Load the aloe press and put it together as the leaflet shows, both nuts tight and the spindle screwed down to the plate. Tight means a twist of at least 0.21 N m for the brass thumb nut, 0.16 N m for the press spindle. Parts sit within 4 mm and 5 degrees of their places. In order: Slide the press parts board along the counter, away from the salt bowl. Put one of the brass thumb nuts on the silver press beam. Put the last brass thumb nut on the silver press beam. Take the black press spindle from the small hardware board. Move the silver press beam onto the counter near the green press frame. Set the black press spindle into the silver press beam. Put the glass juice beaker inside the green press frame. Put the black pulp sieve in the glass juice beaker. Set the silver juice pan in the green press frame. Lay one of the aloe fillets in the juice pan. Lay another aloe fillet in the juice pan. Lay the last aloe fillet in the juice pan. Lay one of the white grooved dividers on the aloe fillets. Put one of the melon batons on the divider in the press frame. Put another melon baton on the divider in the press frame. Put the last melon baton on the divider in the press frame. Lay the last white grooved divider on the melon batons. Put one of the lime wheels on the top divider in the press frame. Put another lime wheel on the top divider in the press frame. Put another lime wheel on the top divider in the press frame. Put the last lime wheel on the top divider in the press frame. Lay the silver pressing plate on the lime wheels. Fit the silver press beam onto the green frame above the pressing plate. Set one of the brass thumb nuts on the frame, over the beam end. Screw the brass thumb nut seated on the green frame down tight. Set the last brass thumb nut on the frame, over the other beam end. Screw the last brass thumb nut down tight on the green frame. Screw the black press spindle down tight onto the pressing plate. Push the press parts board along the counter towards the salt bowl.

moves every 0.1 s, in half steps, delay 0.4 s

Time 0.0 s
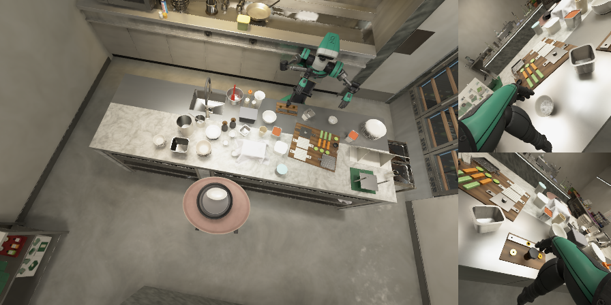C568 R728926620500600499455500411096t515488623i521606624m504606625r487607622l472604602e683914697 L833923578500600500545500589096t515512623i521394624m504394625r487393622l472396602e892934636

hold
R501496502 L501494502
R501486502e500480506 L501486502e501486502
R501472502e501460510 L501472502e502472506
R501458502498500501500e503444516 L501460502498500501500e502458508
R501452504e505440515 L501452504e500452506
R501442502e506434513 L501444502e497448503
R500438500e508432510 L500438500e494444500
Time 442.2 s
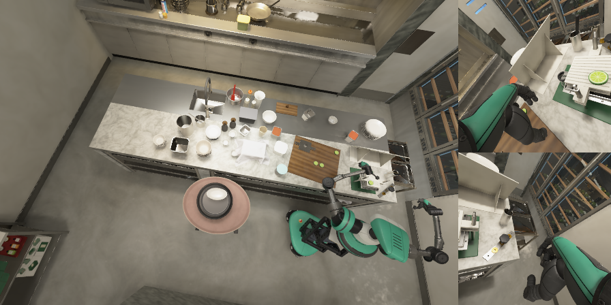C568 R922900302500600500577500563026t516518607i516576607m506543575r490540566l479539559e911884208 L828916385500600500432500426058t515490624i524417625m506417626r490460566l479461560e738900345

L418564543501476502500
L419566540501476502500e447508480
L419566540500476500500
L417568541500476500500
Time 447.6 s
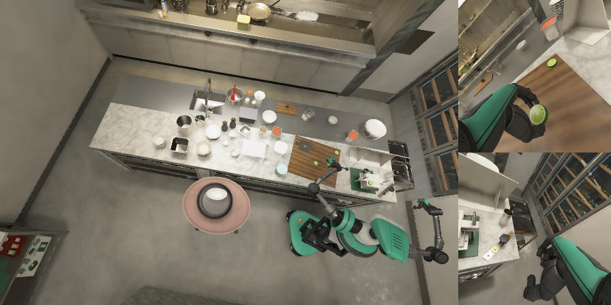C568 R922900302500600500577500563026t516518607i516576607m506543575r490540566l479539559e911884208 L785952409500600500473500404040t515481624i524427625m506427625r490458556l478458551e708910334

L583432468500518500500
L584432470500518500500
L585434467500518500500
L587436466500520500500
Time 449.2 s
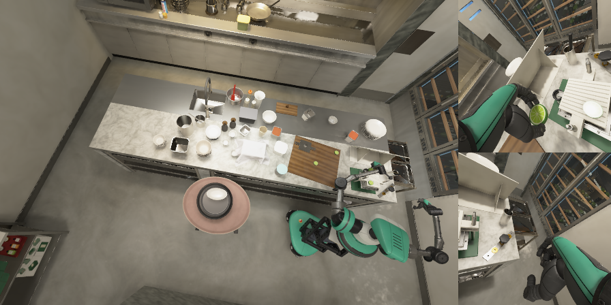C568 R922900302500600500577500563026t516518607i516576607m506543575r490540566l479539559e911884208 L857909381499600500426499433040t515481624i524427625m506427625r490458556l478458551e762893343

L509580495e495536499
L500566500e489528502
L498546501
L500526500
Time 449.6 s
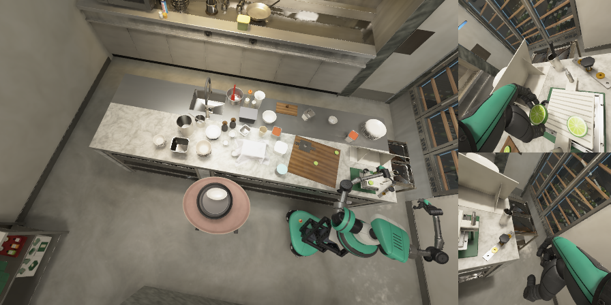C568 R922900302500600500577500563026t516518607i516576607m506543575r490540566l479539559e911884208 L871919374499600500419500442040t515481624i524427625m506427625r490458556l478458551e773895338

hold
hold
hold
hold
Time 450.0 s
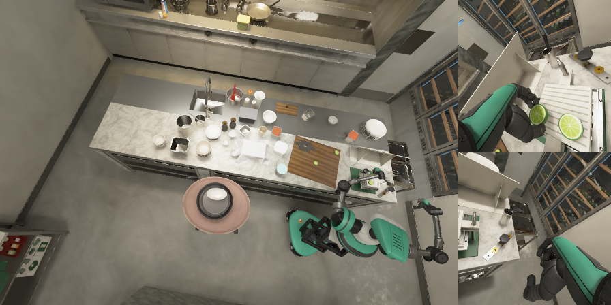C568 R922900302500600500577500563026t516518607i516576607m506543575r490540566l479539559e911884208 L872931374500600500419500442040t515481624i524427625m506427625r490458556l478458551e772901338

L499512498497500499500
L501524497495500499500
L501530497495500499500
L500524500t501492499i499504499m500503499
L500514500t500497500i500501500m500501500
Lt500501500i500499500m500499500
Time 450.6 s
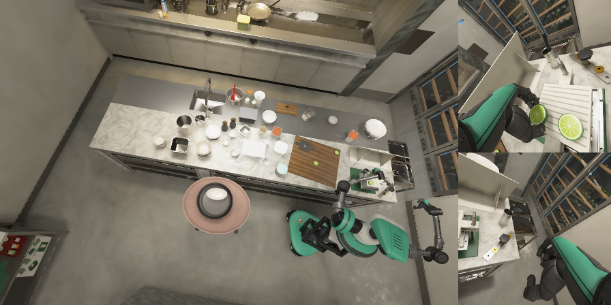C568 R922900302500600500577500563026t516518607i516576607m506543575r490540566l479539559e911884208 L872932374500600500419500442040t515481624i524427625m506427625r490458556l478458551e772902338

L499500498t500501500i500499500m500499500
Lt500502500i500498500m500498500
Lt500502500i500497500m500497500
Lt500504500i500495500m500495500r500501502l500501501
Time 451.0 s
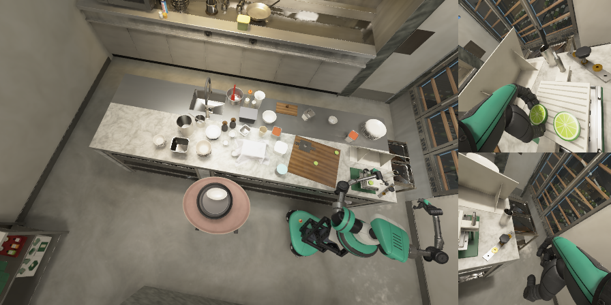C568 R922900302500600500577500563026t516518607i516576607m506543575r490540566l479539559e911884208 L872937374501600497419499442041t515482624i524426625m506426625r490458556l478458551e772905338

Lt500502500r501503503l501503503
Lr500501506l500501504
Lr500501504l501502504
Ll501501505
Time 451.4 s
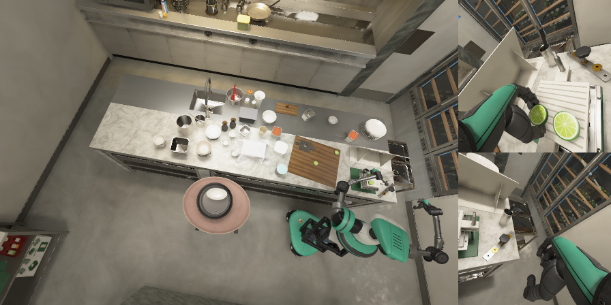C568 R922900302500600500577500563026t516518607i516576607m506543575r490540566l479539559e911884208 L872938373501600497419499442045t515484625i524424626m506424626r490458556l478458551e772905338

Lr500500502
Lr500500502
Lr500500502l500500502
Lr500500502
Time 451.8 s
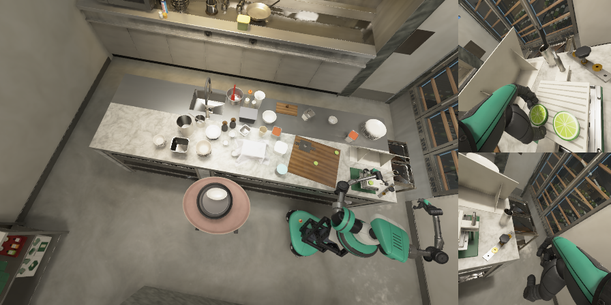C568 R922900302500600500577500563026t516518607i516576607m506543575r490540566l479539559e911884208 L872938373501600497419499442051t515486625i524420625m506420626r490460561l478460555e772905338

Lr500500502
L500490500r500500502
L500472500
L500444500
L500420500
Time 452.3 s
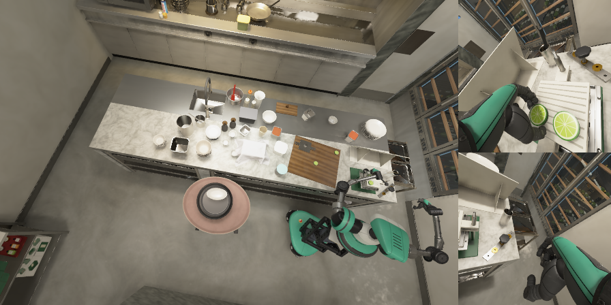C568 R922900302500600500577500563026t516518607i516576607m506543575r490540566l479539559e911884208 L872938373501600497419499442051t515486625i524420625m506420626r490460565l478461559e772905338

L491404505500498500500t500504500i500497500m500497500
L478398515500496500500
L455412530500492500500t500503500e478454515
L431436544500486500500m500499500
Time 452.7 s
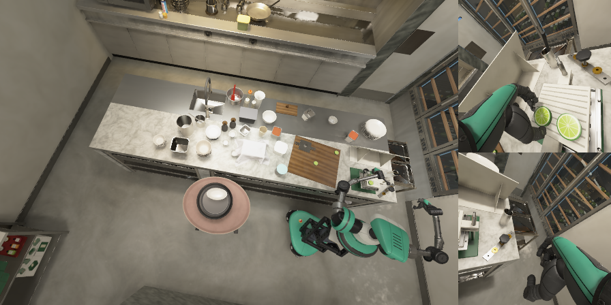C568 R922900302500600500577500563026t516518607i516576607m506543575r490540566l479539559e911884208 L872930374501600497419499442051t515486625i524420625m506420626r490460566l478461560e772903338

L412466555500480500500
L403488560500478500500
L402508559499478503500
L404520558499480503500
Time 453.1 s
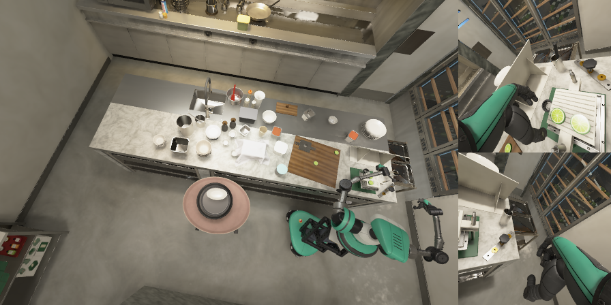C568 R922900302500600500577500563026t516518607i516576607m506543575r490540566l479539559e911884208 L866912377501600497421499439058t515490625i524417625m506417625r490460566l478461560e771894340

L406532554501482502500
L406538554501482502500e428520507
L406540554500480500500e430518503
L406540554500480500500e433516500
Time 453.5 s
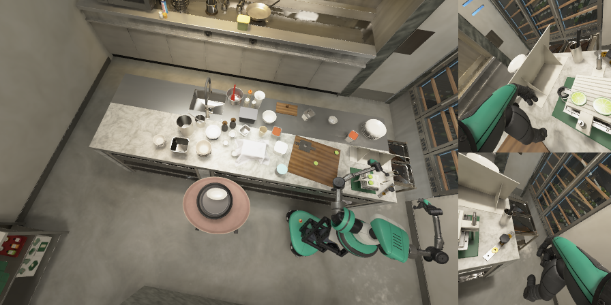C568 R922900302500600500577500563026t516518607i516576607m506543575r490540566l479539559e911884207 L847910389501600498431499428058t515490625i524417625m506417625r490460566l478461560e758894344

L406542554500480500500
L407542551501482502500
L407542551501482502500
L408544549501482502500
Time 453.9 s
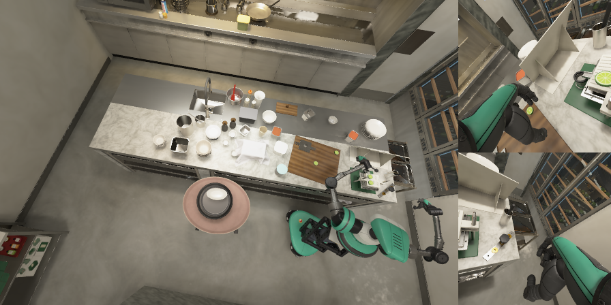C568 R922900302500600500577500563026t516518607i516576607m506543575r490540566l479539559e911884207 L828918400501600498441499419058t515490625i524417625m506417625r490460566l478461560e744898345

L408546549500482500500
L408546549500482500500
L406546550501482502500
L408546549501480502500e461504488
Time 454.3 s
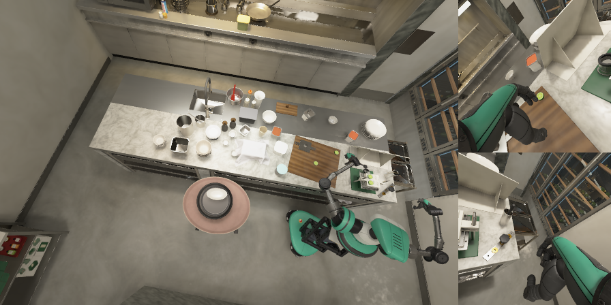C568 R922900302500600500577500563026t516518607i516576607m506543575r490540566l479539559e911884207 L810926410501600499452499412058t515490625i524417625m506417625r490460566l478461560e731902344

L407546547501480502500
L407546547501482502500
L410544545501484502500
L417540541500484500500
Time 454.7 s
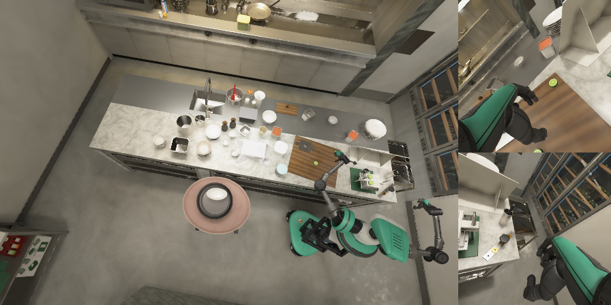C568 R922900302500600500577500563026t516518607i516576607m506543575r490540566l479539559e911884207 L791936420500600499464499407058t515490625i524417625m506417625r490460566l478461560e722905341

L431532533500486500500
L450524522501490502500
L473514513503494501500
L488506507
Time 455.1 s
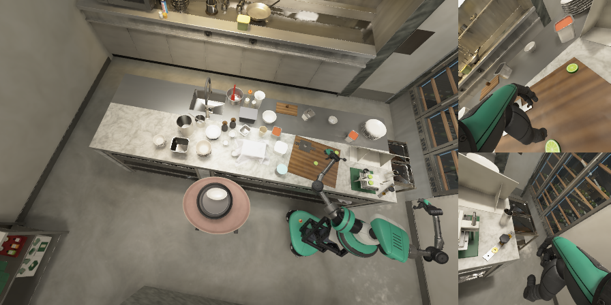C568 R922900302500600500577500563026t516518607i516576607m506543575r490540566l479539559e911884208 L773945430500600499475499403058t515490625i524417625m506417625r490460566l478461560e716906339

hold
hold
hold
hold
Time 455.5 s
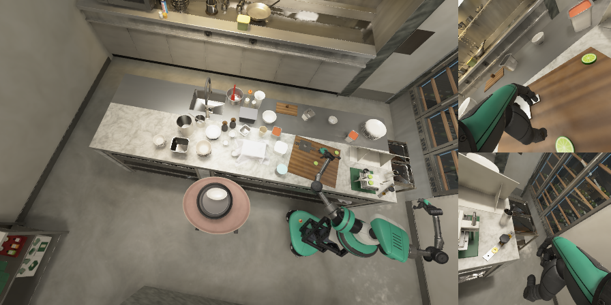C568 R922900302500600500577500563026t516518607i516576607m506543575r490540566l479539559e911884208 L764949434500600500482500402058t515490625i524417625m506417625r490460566l478461560e714907338

B501500499
B504501490
B511503473
L503500501 B519506455
B525507442
B528507436
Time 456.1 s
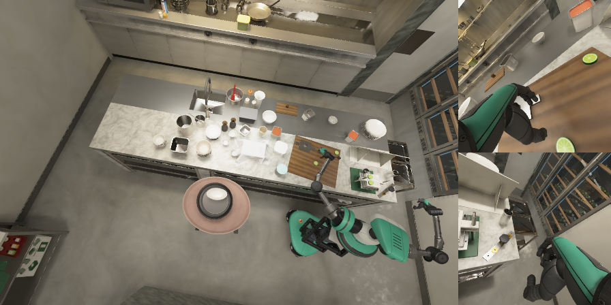C568 R922900302500600500578500563026t516518607i516576607m506543575r490540566l479539559e911884208 L764949434500600500482500402058t515490625i524417625m506417625r490460566l478461560e714907338

B528507436
B524507445
B517505459
B509502478
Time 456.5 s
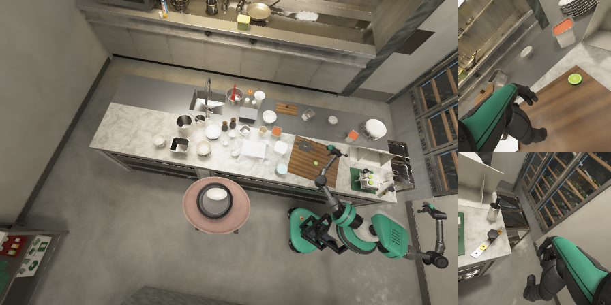C568 R930900292500600500585500552026t516518607i516576607m506543575r490540566l479539559e908884201 L791949444500600500469500405058t515490625i524417625m506417625r490460566l478461560e726907352

hold
hold
hold
hold
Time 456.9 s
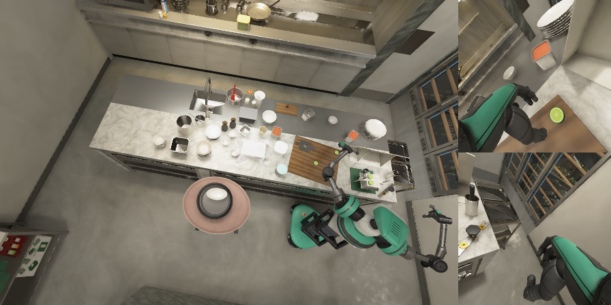C568 R938900283499600500591501541026t516518607i516576607m506543575r490540566l479539559e903884193 L820950451500600500457500410058t515490625i524417625m506417625r490460566l479461560e746907370

hold
hold
hold
hold
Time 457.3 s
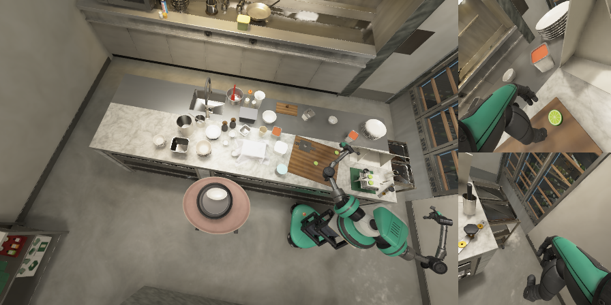C568 R938900280500600500592500540026t516518607i516576607m506543575r490540566l479539559e902884192 L822949450500600500456500410058t515490625i524417625m506417625r490460566l479461560e748907371

L504514499
L508534500
L511556500500502500500
L508564500
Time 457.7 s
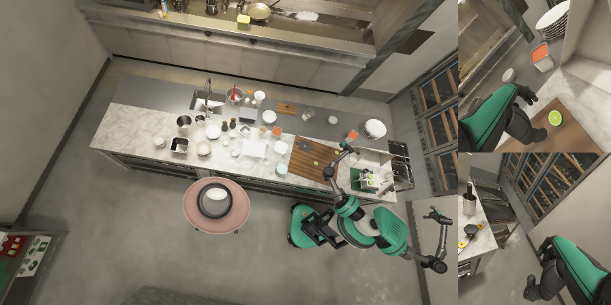C568 R938900281500600500592500540026t516518607i516576607m506543575r490540566l479539559e902884192 L822949450500600500456500410058t515490625i524417625m506417625r490460566l479461560e748907372

L504558499
L500542500
L500522500
hold
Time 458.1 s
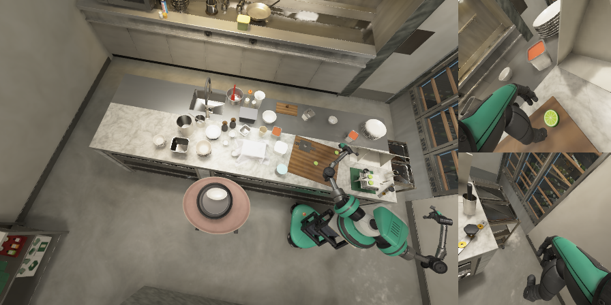C568 R938900280500600500592500540026t516518607i516576607m506543575r490540566l479539559e902884192 L823955450500600500455500410058t515490625i524417625m506417625r490460566l479461560e750909371

hold
hold
hold
L499510499
